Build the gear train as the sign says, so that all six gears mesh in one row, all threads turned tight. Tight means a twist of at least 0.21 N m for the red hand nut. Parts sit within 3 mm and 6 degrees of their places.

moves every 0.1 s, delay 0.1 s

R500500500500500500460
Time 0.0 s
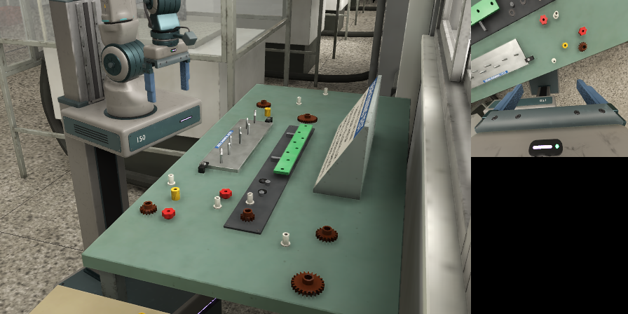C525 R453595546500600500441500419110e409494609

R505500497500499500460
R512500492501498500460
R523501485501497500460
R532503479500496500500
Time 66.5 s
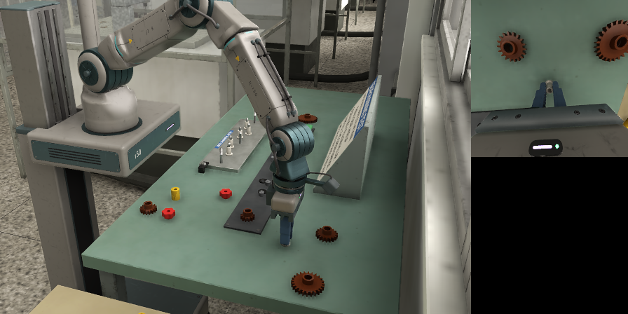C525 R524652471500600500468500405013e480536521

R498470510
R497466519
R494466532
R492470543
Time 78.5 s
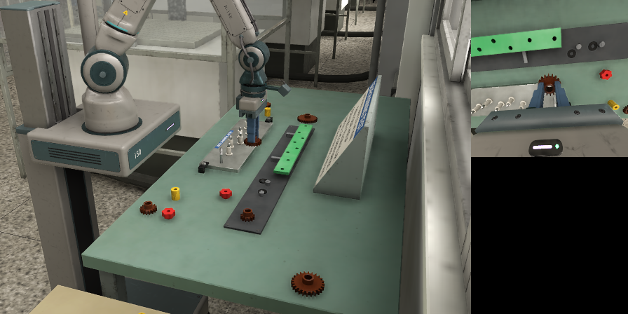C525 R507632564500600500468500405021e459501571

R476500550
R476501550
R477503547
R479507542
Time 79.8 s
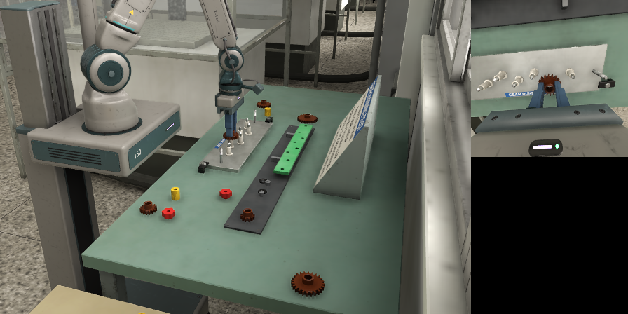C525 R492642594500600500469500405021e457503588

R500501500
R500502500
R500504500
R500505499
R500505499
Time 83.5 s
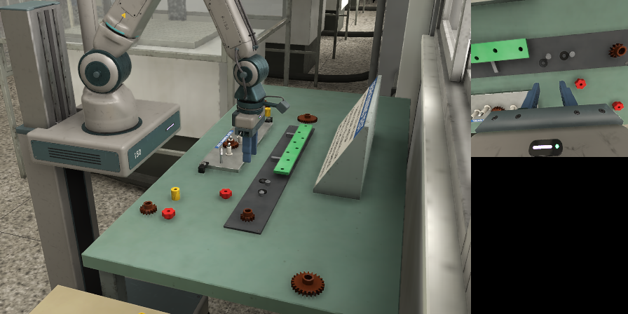C525 R506636538500600500469500405040e462503559

R515500443
R514500443
R514501443
R515500443
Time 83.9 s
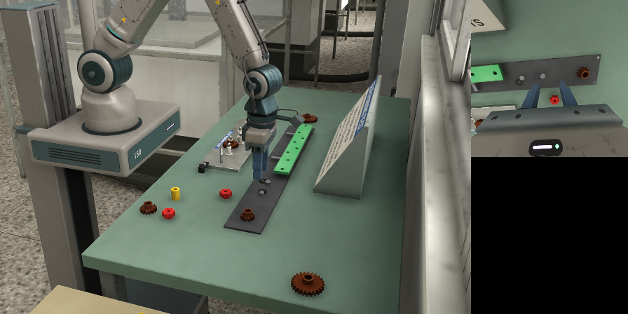C525 R512636514500600500469500405040e466508547

R515500443
R515500443
R515501443
R515500443
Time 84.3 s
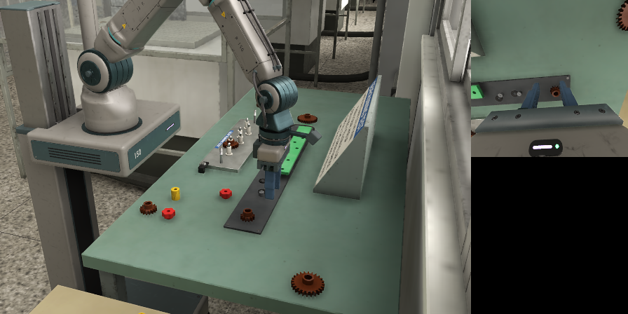C525 R518636491500600500469500405040e470516535

R515500443
R514500443
R514501443
R515501443
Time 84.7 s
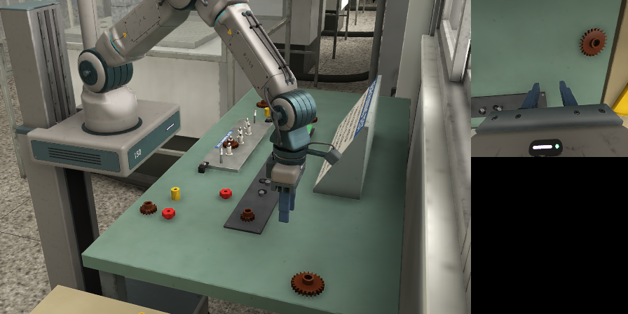C525 R524636468500600500469500405040e473527522

R515501443
R514506446
R513512452
R510518465500500499500
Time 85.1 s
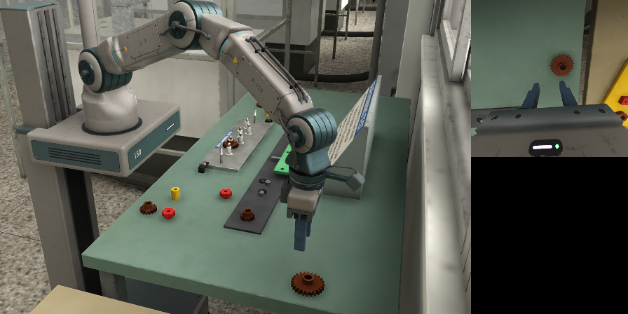C525 R530638445499600500469500405040e476545509

R506521478
R503518489
R502512496
R501505499
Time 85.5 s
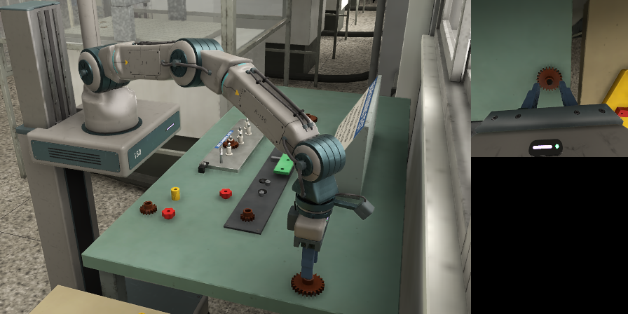C525 R532645437500600501469500405040e476562501

hold
hold
hold
hold
R500509501
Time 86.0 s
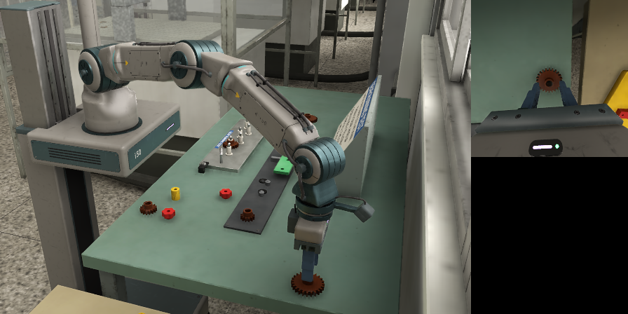C525 R532646437500600500469500405040e476563501

R500518501
R500520501
R500512500
R499505500
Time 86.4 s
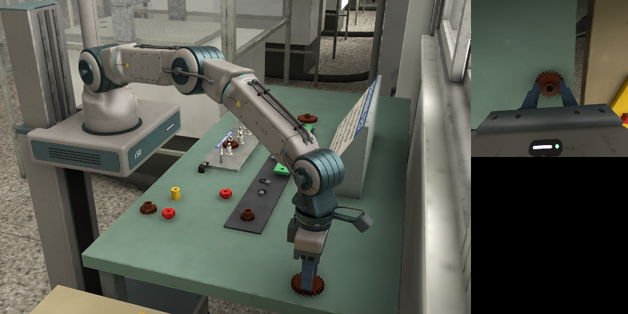C525 R532652437500600500469500405040e477566500

hold
R500501500
R500501500500500500460
hold
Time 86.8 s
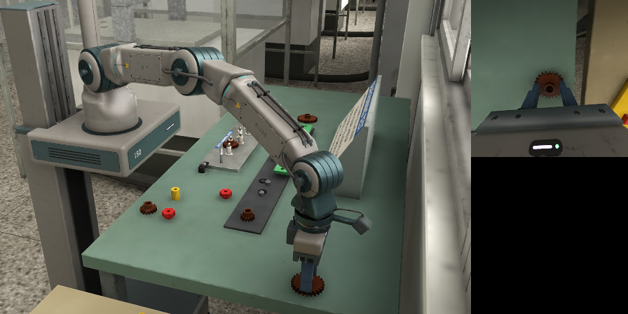C525 R532653437500600500469500405036e477567500

hold
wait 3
R500491501
R500481503
R498468510
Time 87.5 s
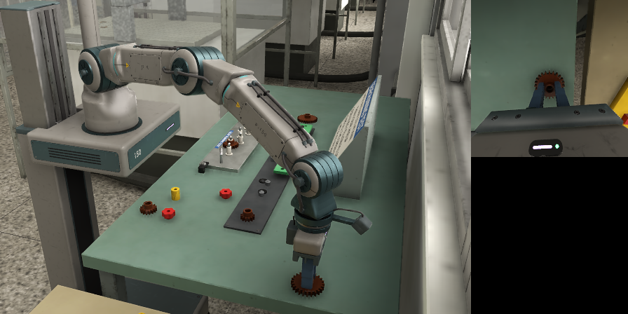C525 R532652437500600500469500405021e477566500

R494463521
R490463534e499440528
R487469545e497439534
R485478553500501501500
